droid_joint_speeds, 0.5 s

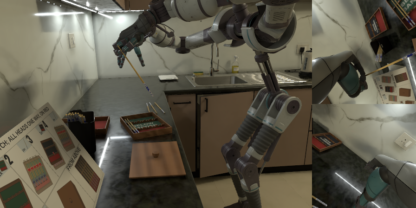R joints 74 65 -40 121 -124 82 -135, 676 -331 1067, 0 0 -100, 100 0 0, 119, tips 21 -14 152, 30 130 154, 6 130 154. L joints 147 60 -119 117 46 -70 -5, 771 385 1210, 46 78 -42, -73 60 32, 0, tips 25 -50 133, 28 -67 135, 9 -55 81. Torso joints 470. Base. Camera 814 1361 1284, -16 -95 -28, -98 18 -4

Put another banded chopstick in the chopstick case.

[0.00, 0.00, 0.00, 0.00, 0.00, 0.00, 0.00, 0.00, 0.000, 0.000, 0.000, 0.000, 0.000, 0.000, 0.000, 0.000, 0.000, 0.02, -0.24, -0.05, -0.04, 0.50, -0.07, -0.48, 1.00, 0.000, 0.000, 0.000, 0.000, 0.000, 0.000, 0.000, 0.000, 0.000, 0.001, 0.000, 0.000, 0.000]
